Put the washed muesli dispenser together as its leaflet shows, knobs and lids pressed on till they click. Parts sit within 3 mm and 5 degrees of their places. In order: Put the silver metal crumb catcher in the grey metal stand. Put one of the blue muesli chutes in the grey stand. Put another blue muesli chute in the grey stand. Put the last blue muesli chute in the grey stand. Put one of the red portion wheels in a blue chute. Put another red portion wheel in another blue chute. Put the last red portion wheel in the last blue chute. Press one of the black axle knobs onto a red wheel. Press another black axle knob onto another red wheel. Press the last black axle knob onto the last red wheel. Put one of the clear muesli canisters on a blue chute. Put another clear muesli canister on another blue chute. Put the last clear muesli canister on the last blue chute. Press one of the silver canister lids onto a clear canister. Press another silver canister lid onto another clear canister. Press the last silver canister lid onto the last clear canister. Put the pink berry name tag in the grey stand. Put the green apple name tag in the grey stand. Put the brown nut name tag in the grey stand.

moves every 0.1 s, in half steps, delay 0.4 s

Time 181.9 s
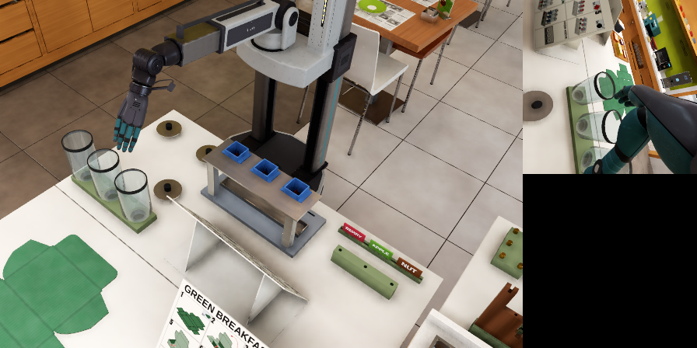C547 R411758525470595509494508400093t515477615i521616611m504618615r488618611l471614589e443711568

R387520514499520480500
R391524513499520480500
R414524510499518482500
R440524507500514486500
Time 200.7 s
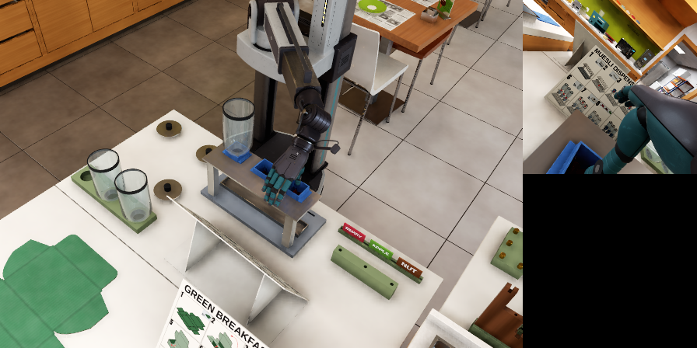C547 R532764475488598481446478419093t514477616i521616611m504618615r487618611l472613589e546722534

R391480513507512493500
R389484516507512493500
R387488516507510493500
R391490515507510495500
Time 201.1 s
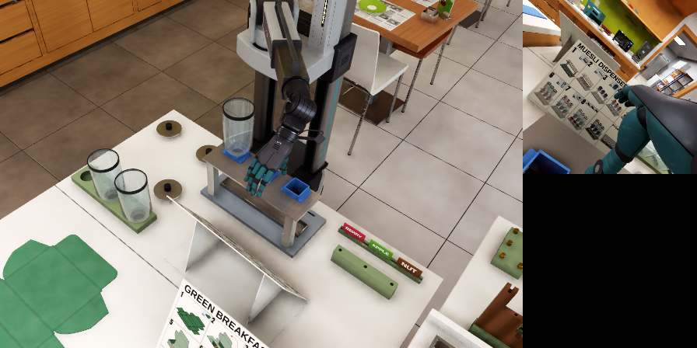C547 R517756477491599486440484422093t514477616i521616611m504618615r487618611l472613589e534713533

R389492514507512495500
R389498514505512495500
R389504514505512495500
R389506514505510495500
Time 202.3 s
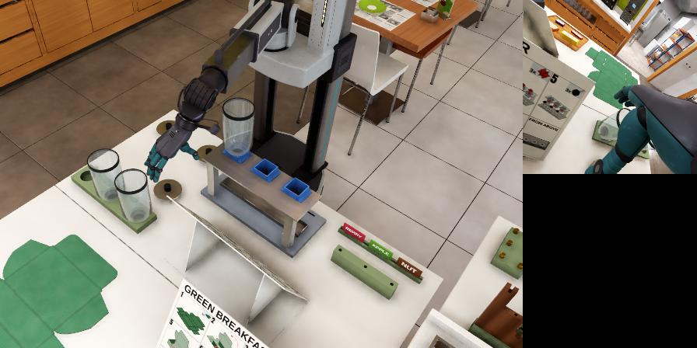C547 R449755486504600501422504438093t514477616i521616611m504618615r487618611l472613589e475707530

R425536510504508497500
R452534506504506499500
R478522503502504500500
hold
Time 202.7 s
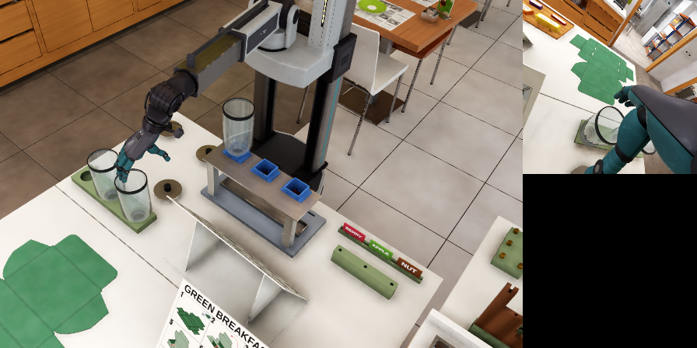C547 R430760489508600503418508443093t514477616i521616611m504619615r487618611l472613589e454710528

hold
hold
hold
R498500500
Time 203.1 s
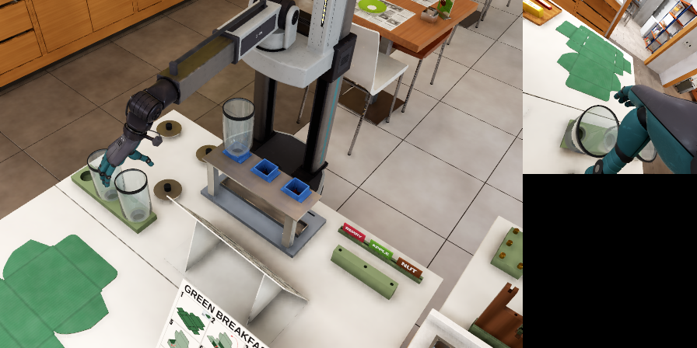C547 R416767490511599506415513449093t514477616i521616611m504618615r487618611l472613589e444716526

R498510500t501504502i500495503m500496503r500498502l500496503
R500528500t501505503i500494504m500495504r500497503l500495504
R500542500t501504502i500494503m500494503r500496503
R498546500i500495503m500494503r500494504l500495504
R498536500i500495503m500494503r500493504l500495504
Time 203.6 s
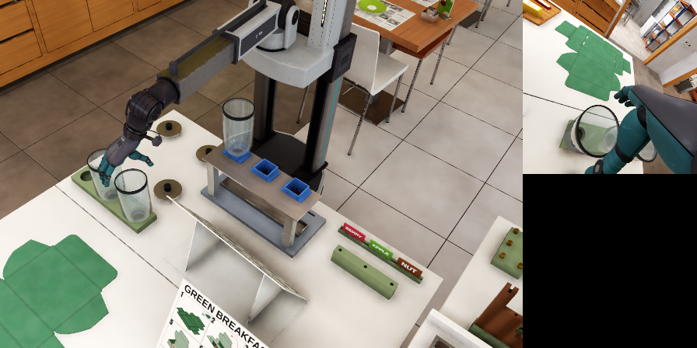C547 R416767490511599506415512449093t514477616i521616611m504618615r487618611l472613589e444716527

R498518500t500502501r500494503l500495504
Rt500503501i500495502m500496502r500494503l500495503
Rt500504502i500495502m500496502r500495502l500495503
Rt500504502m500496502r500496501
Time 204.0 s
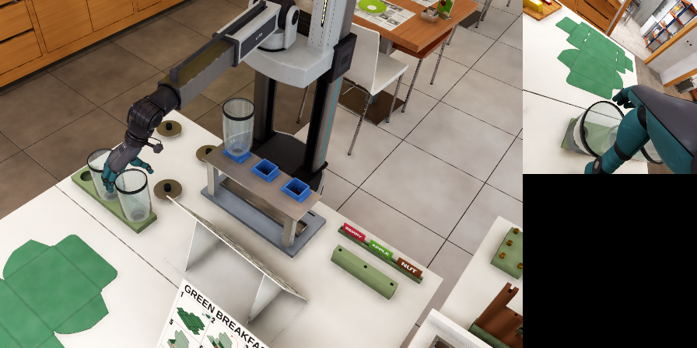C547 R416775490511599506415512449093t515482618i521609615m504612619r487614615l472608594e445722526

Rt500504502m500496501r500496500l500499501
Rt500505502m500495500r500495500
Rt500504501r500495500l500499500
Rt500504501m500495500r500495500l500497501
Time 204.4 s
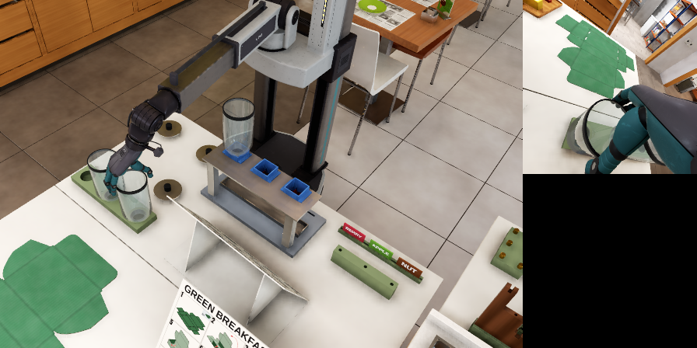C547 R416777490511599506415512449093t515485619i521604618m504607622r487607619l472602598e445724526

Rt500499500m500495500r500495500l500499500
Rm500499500r500495500l500502499
Rr500495500
Rt500503501i500502499m500498500r500502500l500501500
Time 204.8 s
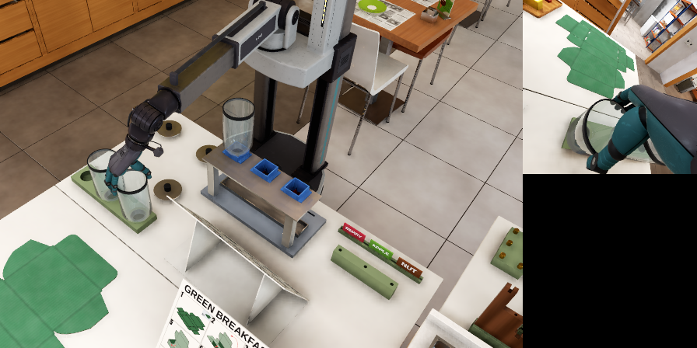C547 R416777490511599506415512449093t515490622i521602619m504600623r488600619l472599600e445724526

Rt500512502i500498500m500495500l500497502
Rt500521503i500494502m500493501l500496502
Rt500523502i500492502m500492501
Ri500492503m500489501l500498501
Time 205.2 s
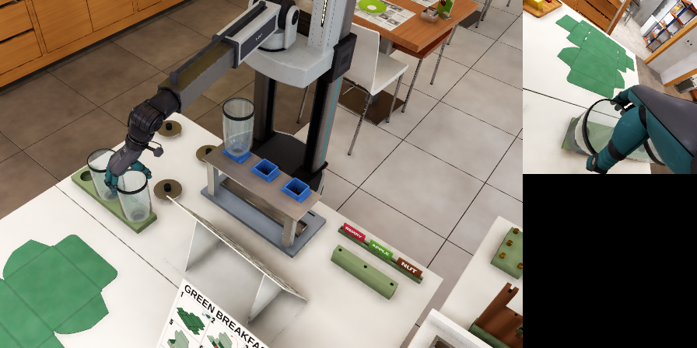C547 R416777490511599506415512449093t515489622i521602619m504599623r488593619l472600599e445724526

R498490500
R498468500
R512444502
R535424503498500502500
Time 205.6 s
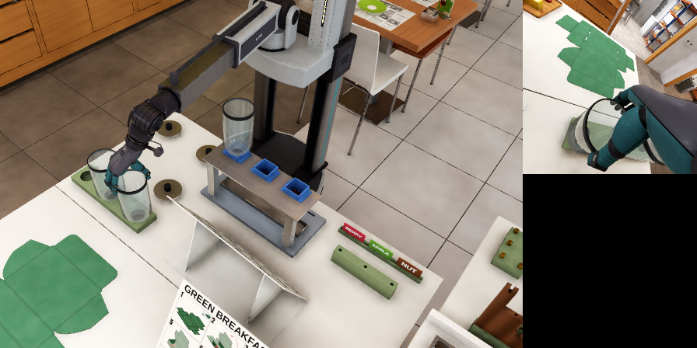C547 R416777490511599506415512449091t515494623i521601620m504599623r488597619l472596601e445724526

R561420502499500504500
R582430503499498504500
R596438507499500504500
R600442506498500502500
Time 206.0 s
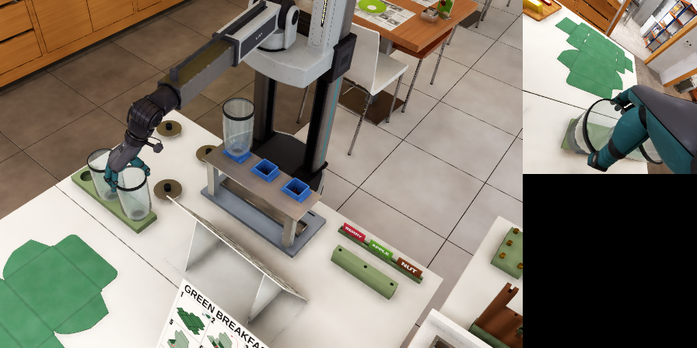C547 R417771490511599506415512449092t515494623i521602620m504598623r488597619l472595602e445719526

R600444506498500502500
R602444506498500502500
R602444506499500504500
R600446506
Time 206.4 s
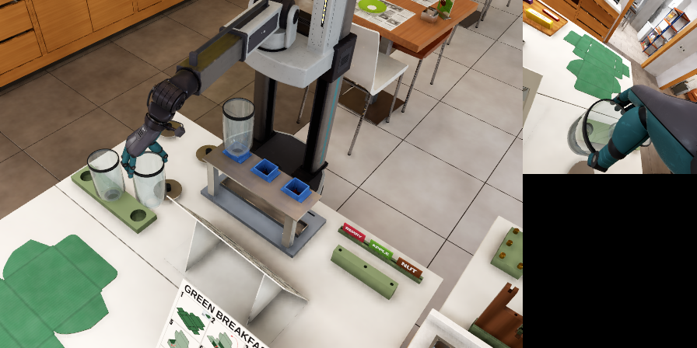C547 R433756491507600504415508449092t515493622i522601620m504598623r488597619l472595602e462707529

R598446505499500504500
R600446502
R602446504498500502500
R602448506499500504500
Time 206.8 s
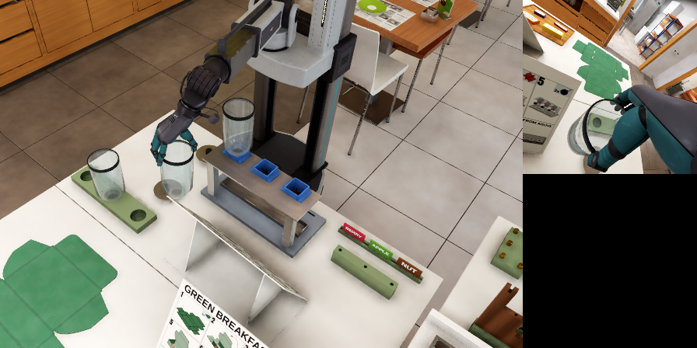C547 R455745492504600502414505449092t515493622i522601620m504598623r488597619l472595602e482698532

R603450510
R605454514501500504500
R604460520
R604470528503500504500
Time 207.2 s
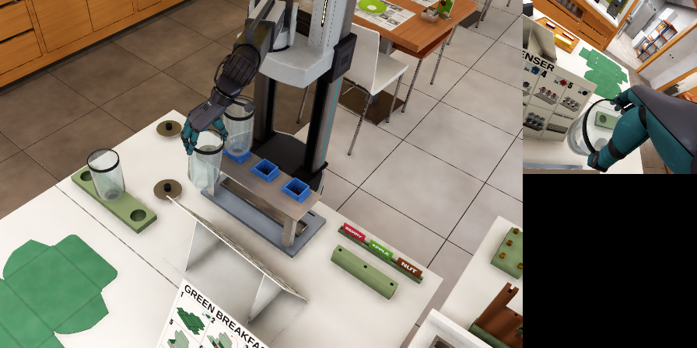C547 R476734493501600501414502449092t515493622i522601620m504598623r488597619l472595602e502689533

R601480538503500504500
R601492549505500503500i498491502m501491500r500499500
R585506549507500503500
R555520538
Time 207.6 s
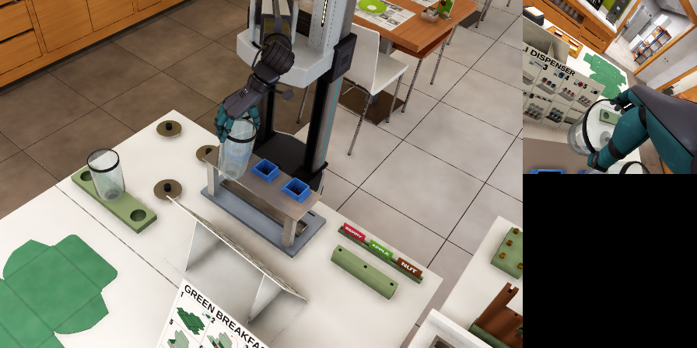C547 R499724495498600500414498449092t515493622i522601620m504598623r488597619l472595602e522682537

R530522524
R509512509502500500500
hold
R496500499
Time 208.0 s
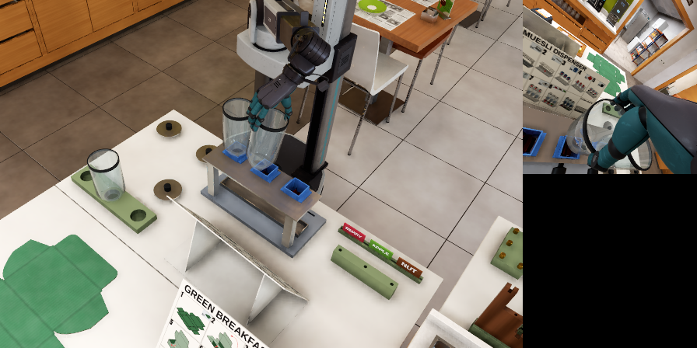C547 R518722504495600502414496449091t515493622i521601620m504598623r488596619l472595602e541681544

hold
R496504501
R496512499502500502500
R497514496
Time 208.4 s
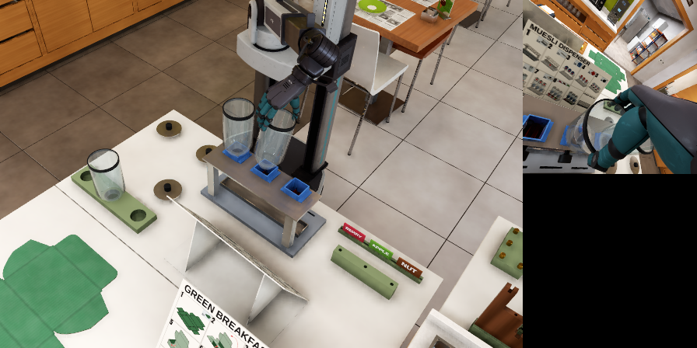C547 R524725508494600504414496449091t515493622i520600620m504598623r488596619l472595602e545684547

R498512498i500493502
R500508498
R503504495
R506500497
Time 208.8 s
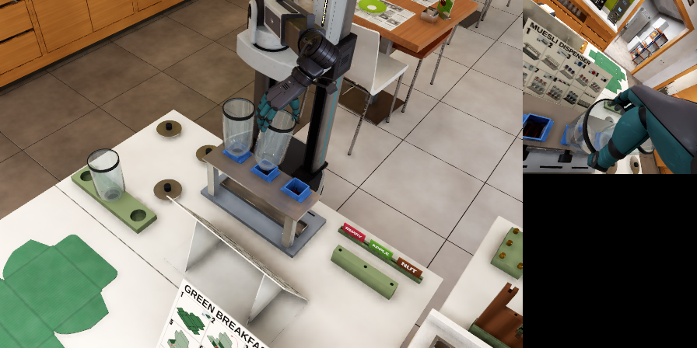C547 R524727508493600504414496449091t515493622i520600620m504598623r488596619l472595602e545685547

R507498503
R501498506
R492502503499500496500
R484504499501500492500
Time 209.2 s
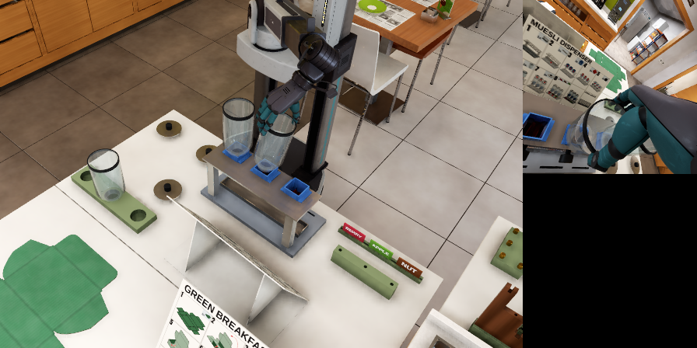C547 R524729507493600505414496449092t515493622i521602620m504598623r488596619l472595602e546687546

R477506498502500488500
R473506498502500486500
R471506498501500484500
R471506498502500486500
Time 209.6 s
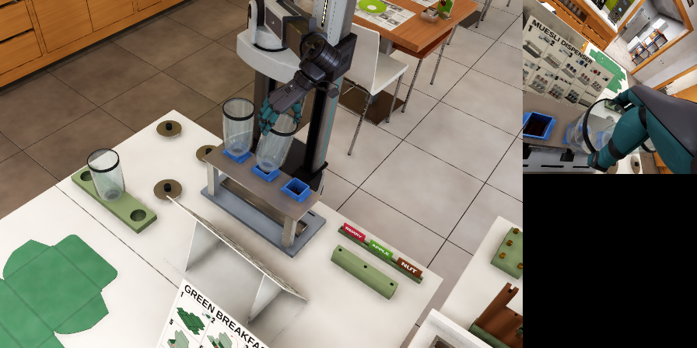C547 R525729508493600504414497449092t515494622i521602620m504598623r488596619l472595602e546687546

R473506498502500488500
R479506497502500489500
R489506498
Rt499520502i500491502
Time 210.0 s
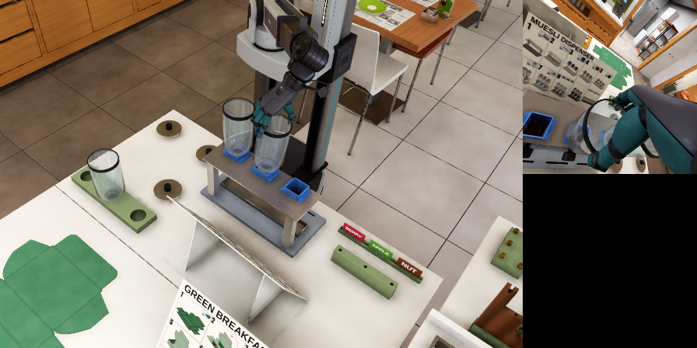C547 R521731507503600505414505449092t515494622i521602620m504598623r488596619l472595602e538686546

R498502500
hold
R496500501
hold
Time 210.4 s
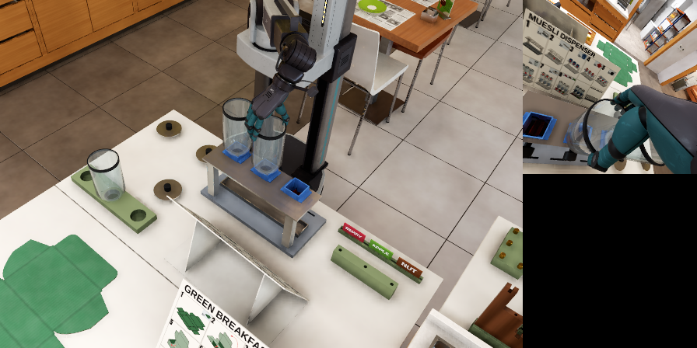C547 R517732507510599507415512449092t515494622i521602620m504598623r488596619l472595602e533686545

Rt500510502i500497501m500495501
Rt501500500i500501500m499500500
Rt500499500m500501500r500501500
Ri500500499l500501500
R498498500i500501499m500501500r500502500l500502499
Rt499500500i500500499m500502500r500502500
Rt500496498i500505497m500505500r500505500l500504498
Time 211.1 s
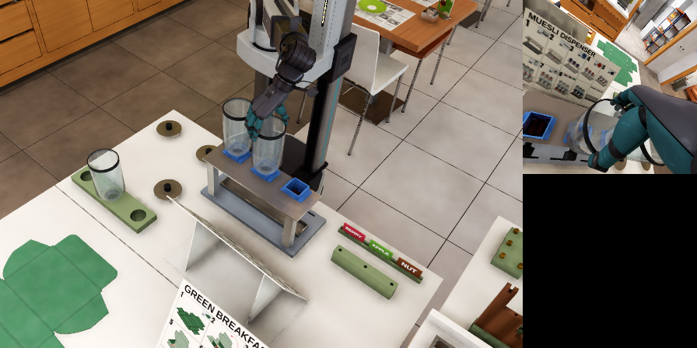C547 R517732507510599507415512449093t514492622i521601620m504599623r488596619l472595602e533687545

R496496499t500491496i500510495m500512496r500507499l500509495
R496486501t502489494i500514492m500513493r500516494l500514491
R496472501t499492496i500510494m500510494
R498458500t497496498i500504498r500510495
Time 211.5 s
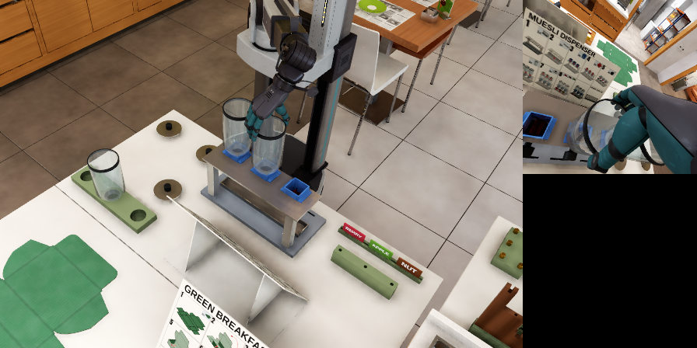C547 R518732507510599507415512449093t514491622i521602619m504601623r488598619l471597601e533686545

R498452500t500499499l500502498
R498462500i500498502
R496480501i500498501
Rt501499500
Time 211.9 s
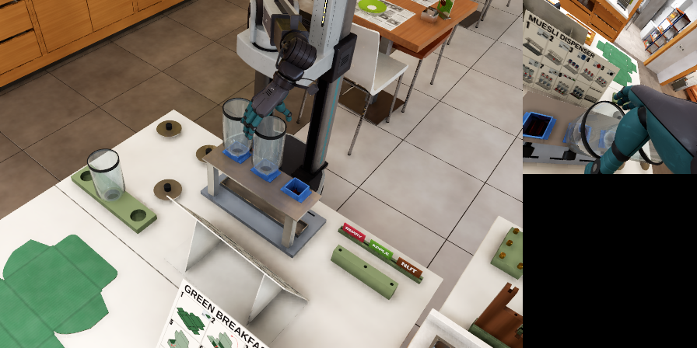C547 R517729507510599507415512449093t515480617i521616611m504614617r487612615l471610593e533684545

hold
hold
R477492498500502500500t500498499i500502499m500502499r500502499l500502498
R453484497500504498500
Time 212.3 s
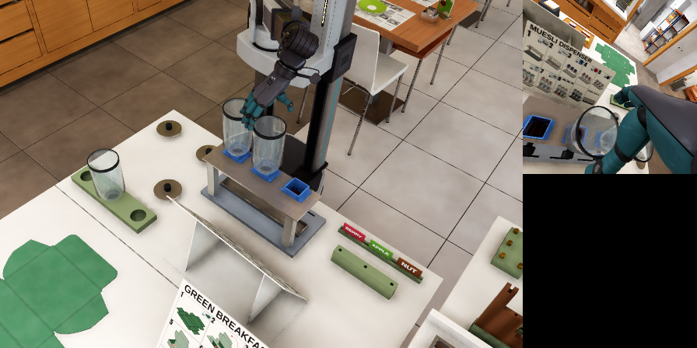C547 R518722507510599507415512449093t515480616i521615612m504616616r487616613l471612591e533677544

R420484497500508498500i500502499r500502499
R398490496500510498500
R386498494500508498500
R386504496500508500500
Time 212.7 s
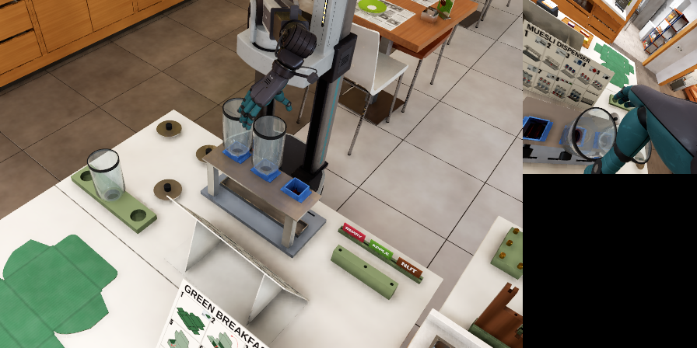C547 R515721507510599507414512450093t515478616i521615612m504617616r487617612l471613590e531677544

R386508498500508500500
R389512500500508500500
R387520502500508500500
R387524502500510500500
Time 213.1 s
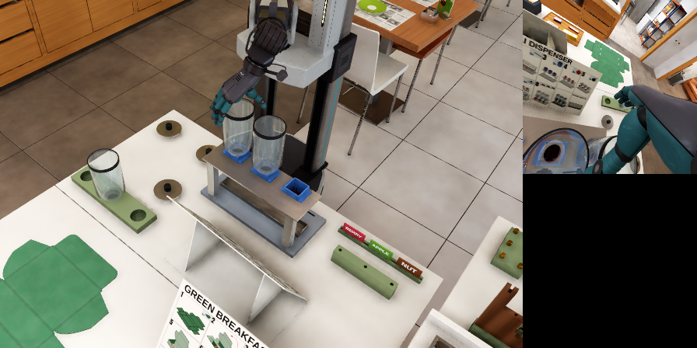C547 R494719506512599506412514455093t515477616i521616611m504618615r487618612l471613589e515675542

R387528504500508500500
R391532505500508502500
R392538507500508502500
R394540507498508502500
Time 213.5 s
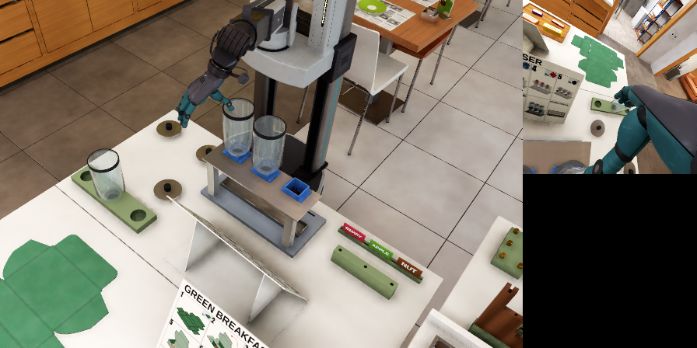C547 R471723506514599506409515460093t515477616i521616611m504618615r487619612l471613589e496677540

R396542509498508502500
R396544509498508502500
R398548508498508502500
R398550510500508502500
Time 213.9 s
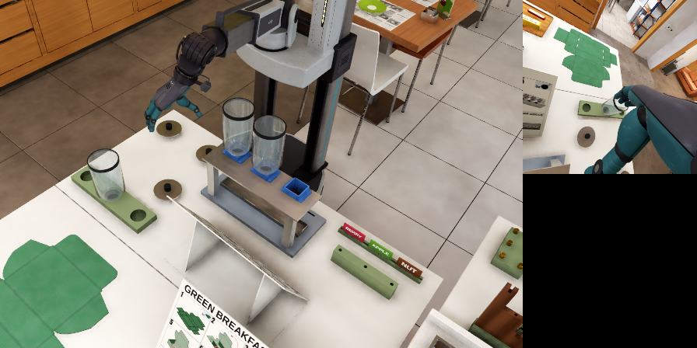C547 R448730507514599505407515466093t515477616i521616611m504618615r487619612l471613589e477682539

R400552510500506502500
R402554508498506502500
R402558508498508502500
R404558507498508502500
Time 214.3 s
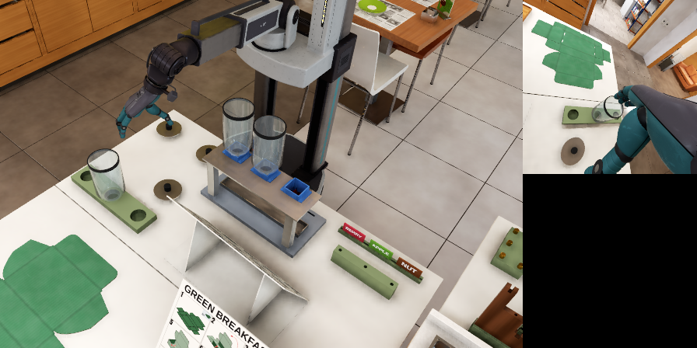C547 R427739508513599504405514471093t515477616i521617611m504618615r487619612l471613589e459690540

R410564506498508502500
R420568505498508502500
R442564505
R466554503498504502500
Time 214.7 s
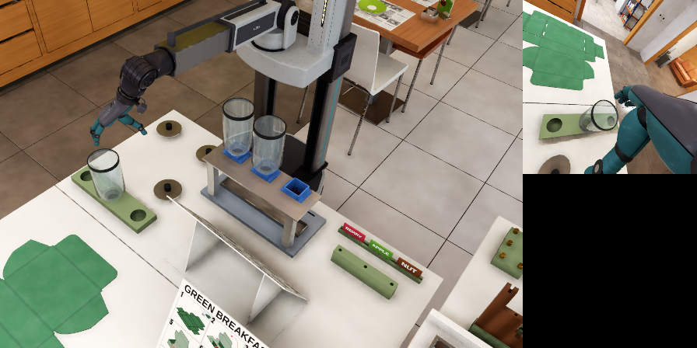C547 R406751510513599503404513476093t515477616i521617611m504618615r487619612l471613589e441700539

R486530500
hold
R500500500500500500500
hold
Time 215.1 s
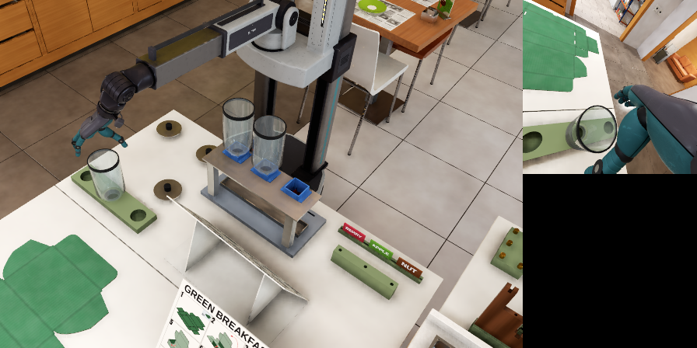C547 R392765511513599502403513480093t515477616i521617611m504618615r487619612l471613589e427712539

R500502500t500502501i500497502m500498502r500497502l500498502
R500518500t500505503i500494504m500494504r500494504l500495504
R500536500502500500500t500505502i500494504r500494504l500495504
R500546500i500494503m500493503r500494504l500495504
R500546500i500494503m500494503r500494503l500495504
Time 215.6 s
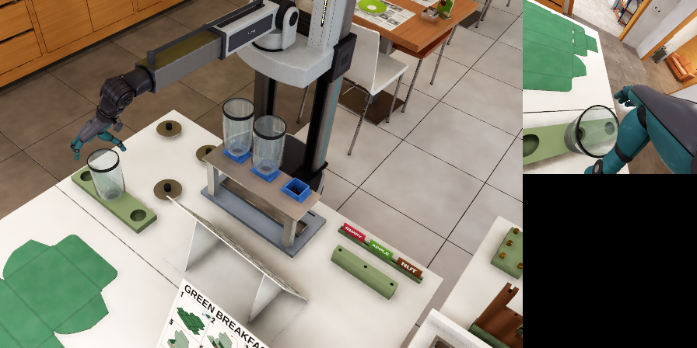C547 R391767511512599501403512481093t515477616i521616611m504618615r487618612l471613589e426716539

R498528500t500501501i500495503m500495503r500493503l500495504
Rt500502501i500496502m500496502r500493502l500495503
Rt500504502i500495502m500495501r500496501l501495503
Rt500504502m500495501r500497501
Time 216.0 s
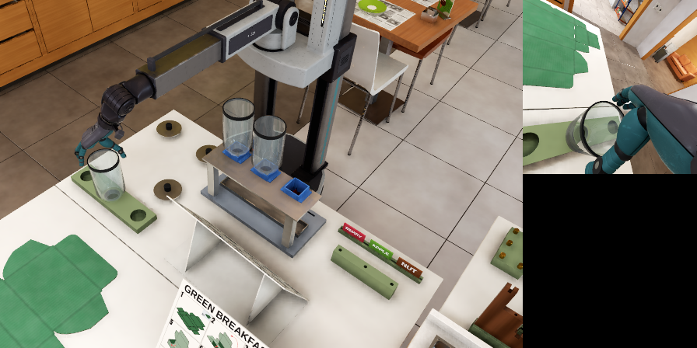C547 R391775511512599502403512481093t515483618i521609616m504610620r487611617l471607594e426721539

Rt500504502r500495500
Rt500505502i500503499m500495500r500494500l500499501
Rt500505501m500495500
Rt500504501m500495500r500495500l500498501
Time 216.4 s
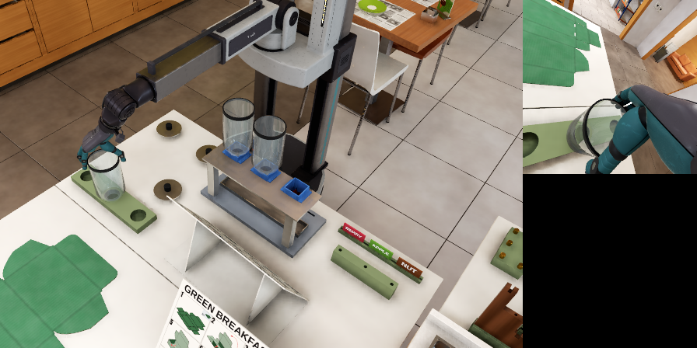C547 R391777511512599502403512481093t515486620i521603619m504604622r488604619l472601599e426724539

Rt500501500m500495500r500495500l500497502
Rt500505501i500498500m500499500r500501500
Rt501514502i500494502m500497501r500502500
Rt501523502i500491503m500494501
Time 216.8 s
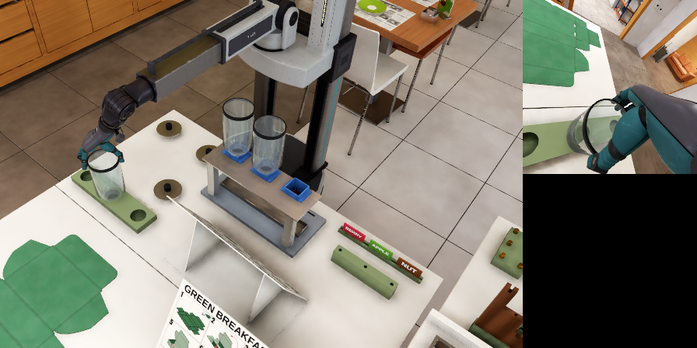C547 R391777511512599502403512481093t515491622i521605618m504599623r488598619l472599600e426724539

Rt501523502i500491503m500492501
Rt500522501m500491500
Ri499490502
hold
hold
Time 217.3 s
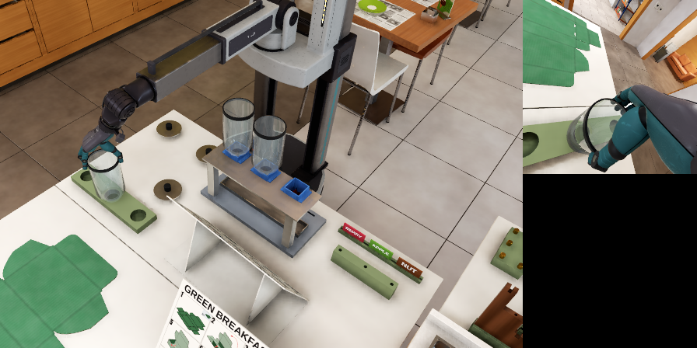C547 R391777511512599502403512481091t515495622i521603619m504598623r488596619l472596601e426724539

hold
R498478500
R504454499
R527438490498498502500
R553434479498496502500
R578438471499494504500
R594446469501494504500
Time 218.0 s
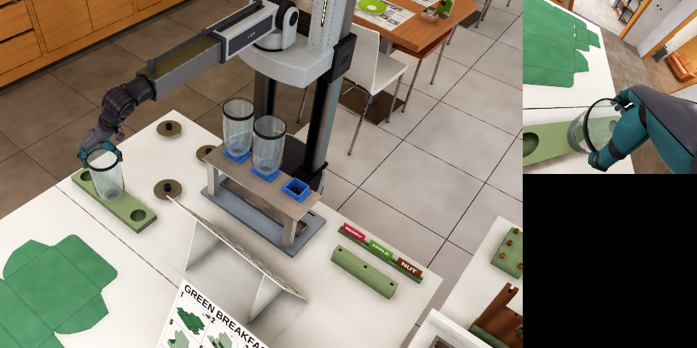C547 R391776511512599502403513481090t515495622i521601619m504598623r488596619l472596601e426723539

R602456469500494502500
R602458469500492502500
R603462471498492502500
R605462471498494502500
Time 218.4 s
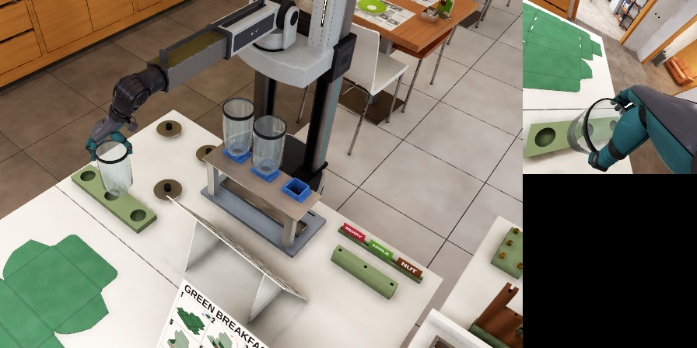C547 R403762506510600502403510478090t515495622i521601619m504598623r488596619l472596601e436712536

R603462471500494502500
R604462469500494502500
R604464469500494502500
R602464469498494502500
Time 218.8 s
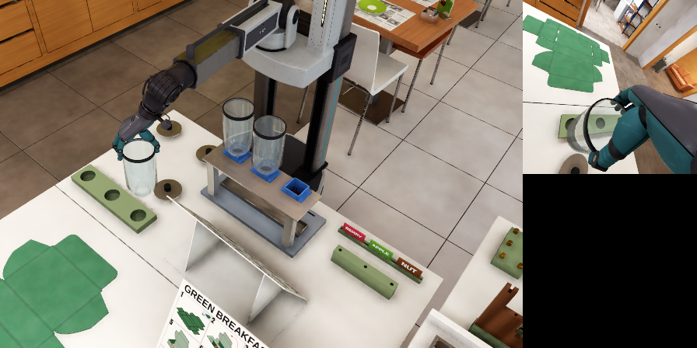C547 R426753500507600502404507473090t515495622i521601619m504598623r488596619l472596601e456705533

R604462467498494500500
R602462467500494502500
R602462465500494502500
R602464465498492502500t499521501i500493502m501490500
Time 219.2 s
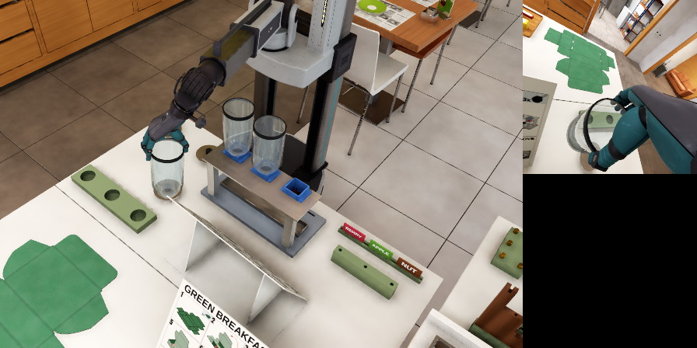C547 R448746493504600502405505469090t515495622i521601619m504598623r488596619l472596601e476699528

R604462467498492502500
R602462469498494502500
R603464471500494502500
R603464473500494500500
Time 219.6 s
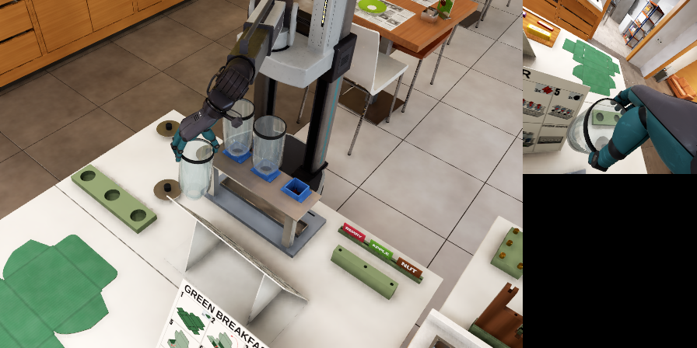C547 R470738486502600501406503465090t515495622i521601619m504598623r488596619l472596601e495693523

R606466479500494502500
R605468485498492502500
R608472493500492502500
R609474501500492502500
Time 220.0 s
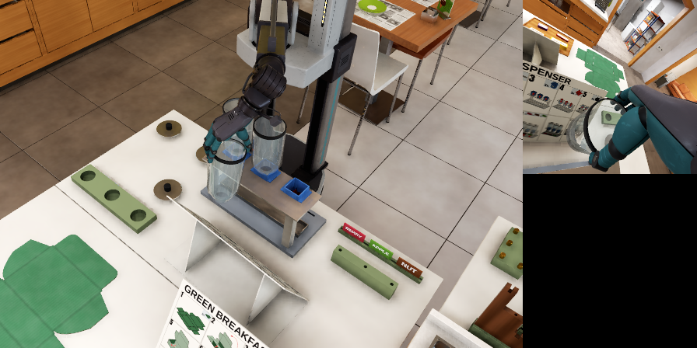C547 R490731480500600501408500461090t514495622i522602619m504598623r488596619l472596601e515687518

R609478513503494504500
R609484525503492504500
R603492538502492502500
R593500548504492501500
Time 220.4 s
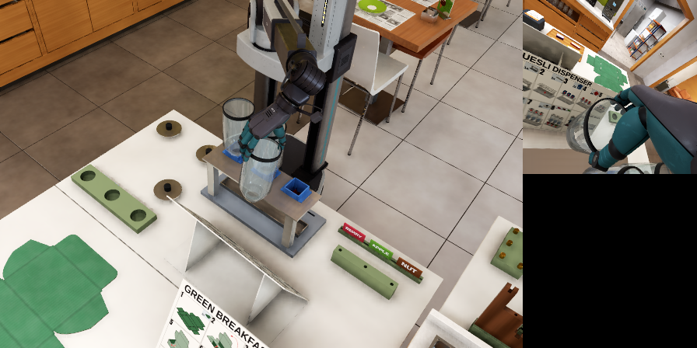C547 R516724477497600501410498456090t514495622i522602619m504598623r488596619l472596601e536682516

R570514544504494501500
R544522534504496501500
R517516518
Rt501521501i498492502m501490501
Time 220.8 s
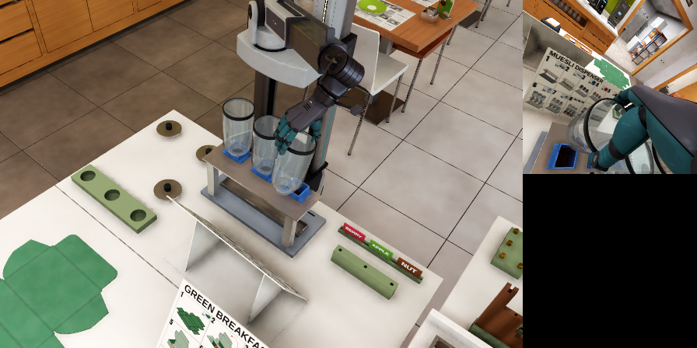C547 R538722483495600502413496451090t514495622i522602619m504598623r488596619l472596601e556680521

hold
hold
R500500498502500500500
R502502498506500501500
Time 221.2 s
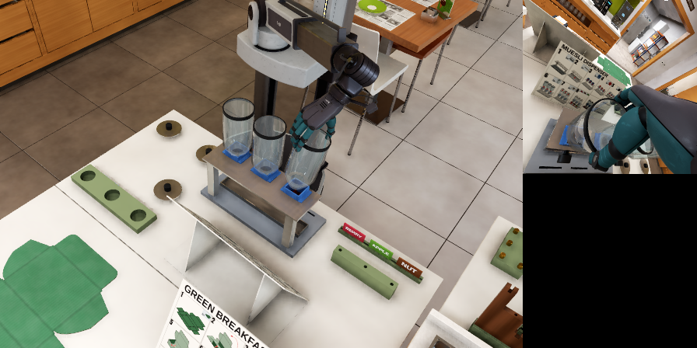C547 R547725489493600504414496449090t514495622i522602619m504598623r488596619l472596601e566683528

R502508498
R498512500
R496512501
R498510500
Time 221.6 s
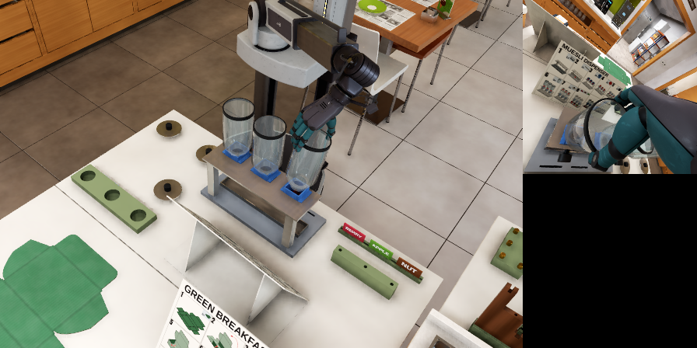C547 R548725489493600505414497449090t515495622i521602619m504598623r488596619l472596601e566683527

R501504496
R505502495
R506504499
R505504503
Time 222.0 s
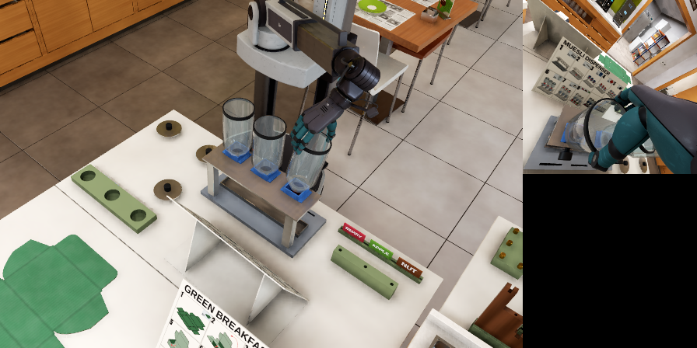C547 R548728489493600507414497449090t515495622i521602619m504598623r488596619l472596601e566684526

R497504505501500496500
R490508502501498492500
R482510499502498488500
R475512498504500485500
